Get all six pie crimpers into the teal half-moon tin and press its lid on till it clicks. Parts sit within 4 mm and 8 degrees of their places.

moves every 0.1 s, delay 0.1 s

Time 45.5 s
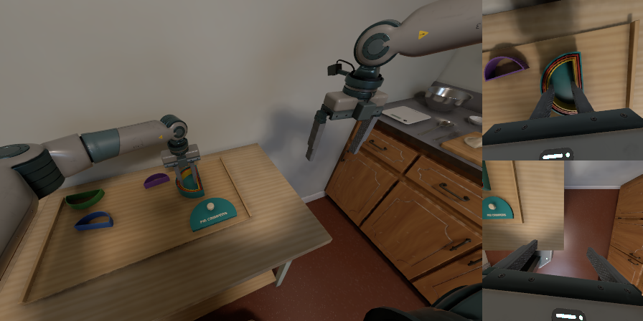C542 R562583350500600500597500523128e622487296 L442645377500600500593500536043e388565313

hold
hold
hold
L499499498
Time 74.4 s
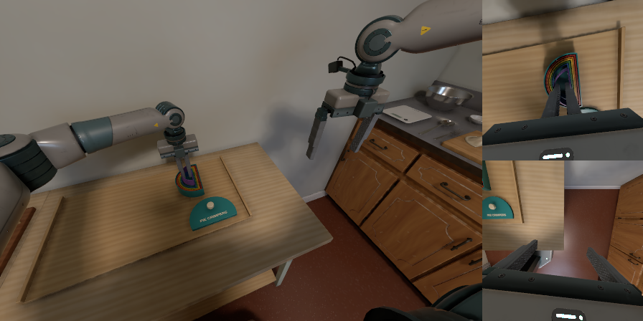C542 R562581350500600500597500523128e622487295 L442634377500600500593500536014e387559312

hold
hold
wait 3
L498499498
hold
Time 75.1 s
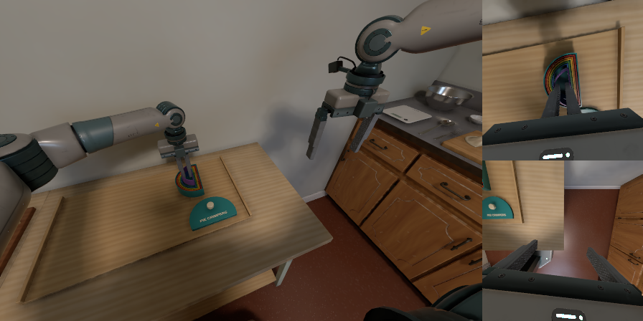C542 R562581350500600500597500523128e622487295 L442634377500600500593500536014e387559313

hold
hold
hold
L499500500
L498502500500499500500
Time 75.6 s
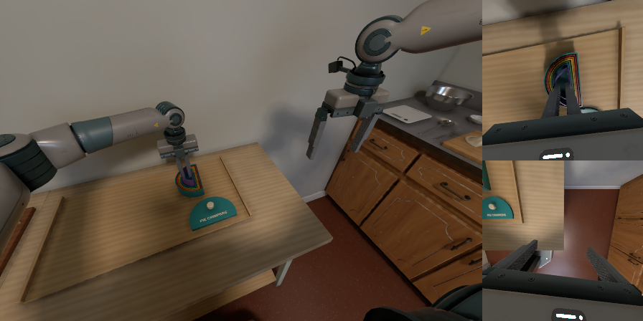C542 R562581350500600500597500523128e622487295 L442634377500600500593500536014e387559312

L498504500
L498505500
L499506499
L499506499
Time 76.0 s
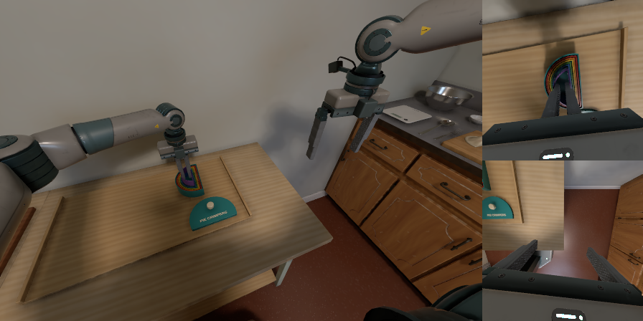C542 R562581350500600500597500523128e622487295 L442635378500600500593500537014e387560312

L500506499
L499506499
L499507499
L499507498
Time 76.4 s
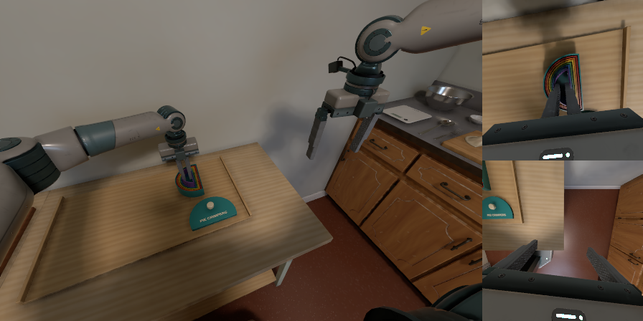C542 R562581350500600500597500523128e622487295 L442638378500600500593500537014e387561313

L499507498
L500506498
L499506499
L499506499
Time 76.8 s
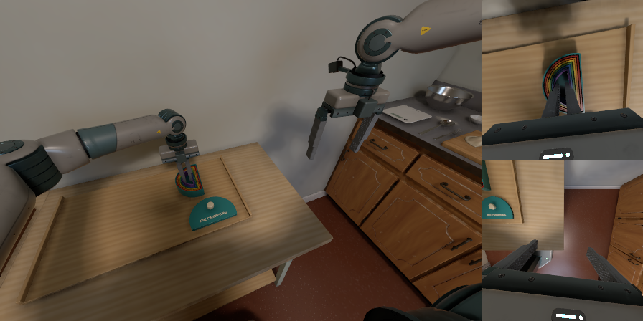C542 R562581350500600500597500523128e622487295 L442640377500600499593500537014e387563312

L499506499
L500506499
L500506499
L500506499
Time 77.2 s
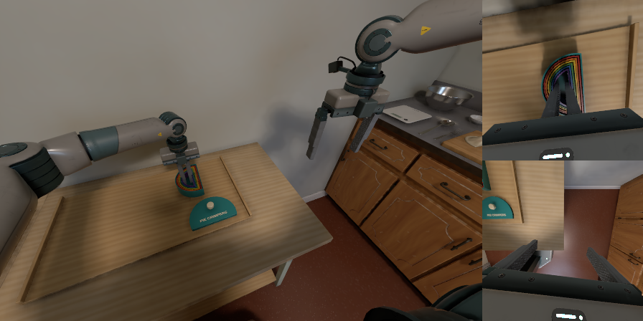C542 R562581350500600500597500523128e622487295 L442643378500600500593500537014e388564313

L499505499
L499499498
hold
hold
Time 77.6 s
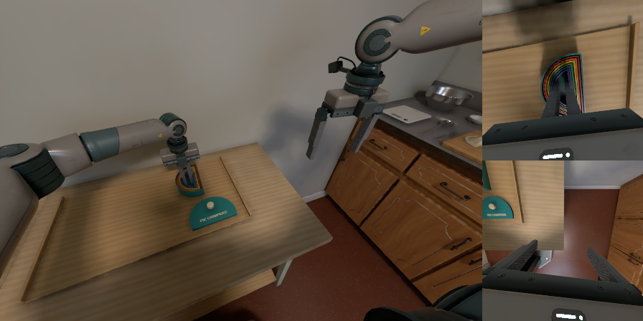C542 R562581350500600500597500523128e622487295 L442643378500600500593500537014e388565313

hold
hold
hold
L500499499500500500493
hold
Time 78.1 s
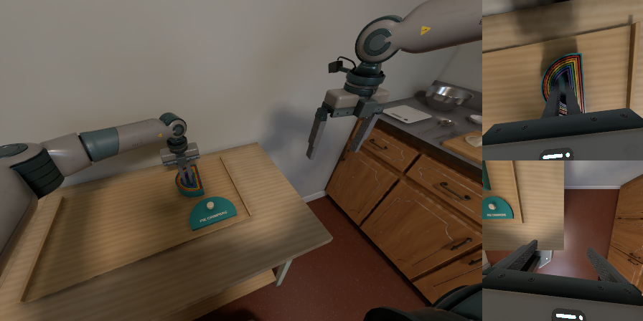C542 R562581350500600500597500523128e622487295 L442643378500600500593500537014e387564312

hold
hold
L499497499
L499493498
L499485498500501500500
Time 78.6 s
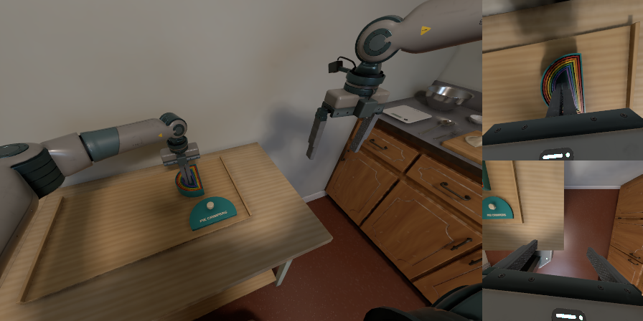C542 R562581350500600500597500523128e622487295 L442643378500600500593500537003e388564313

L501473497500502500500
L504463494500508500540
L512464484500521500540
L522472472500536500526
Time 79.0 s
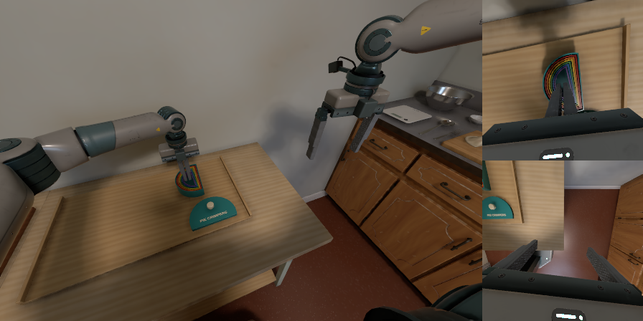C542 R562581350500600500597500523128e622487295 L443634377500600500595500532036e387559312

L533483460500553500500
L540492452500564499500
L544498448500570499500
L544501448499571499500
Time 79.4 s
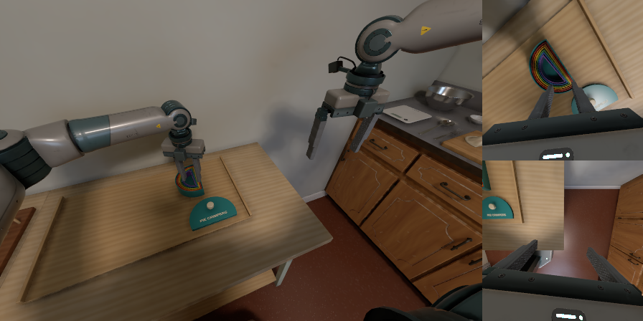C542 R562581350500600500597500523128e622487295 L452629366500600500598500482046e386557312

L541503451499566500500
L535504458499557500500
L524503470499540500500
L514502481499524499500
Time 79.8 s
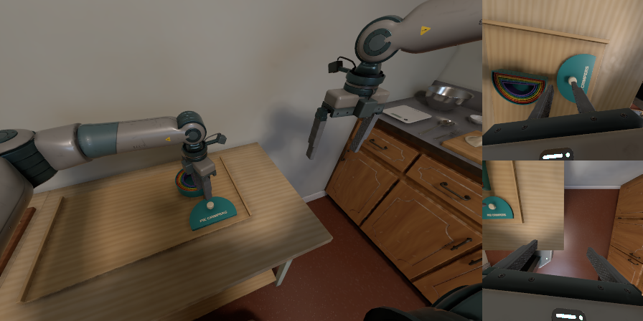C542 R562581350500600500597500523128e622487295 L467630349500600500552500415046e390558314

L506501491500511499500
L502500495
L500499498500501500500
hold
